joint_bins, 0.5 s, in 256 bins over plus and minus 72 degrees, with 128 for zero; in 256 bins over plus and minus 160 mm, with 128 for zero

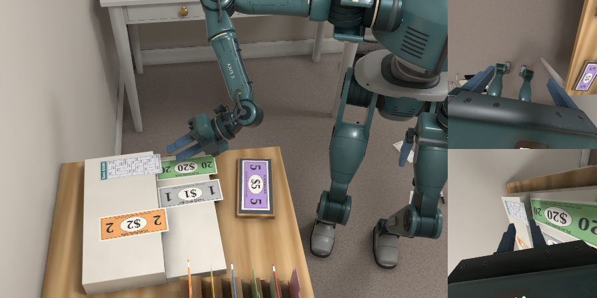R joints 89 88 -122 116 15 -84 31, 369 -587 872, 31 -81 -50, -18 47 -87, 30. L joints 98 12 -84 93 98 -97 82, 416 -17 1018, 0 0 -100, 0 -100 0, 110. Torso joints 365. Base. Camera 1140 -305 1809, -65 -13 -75, -20 98 0

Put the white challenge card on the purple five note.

124 125 127 115 127 140 131 69 128 128 128 128 128 128 128 255 128 128 128 128
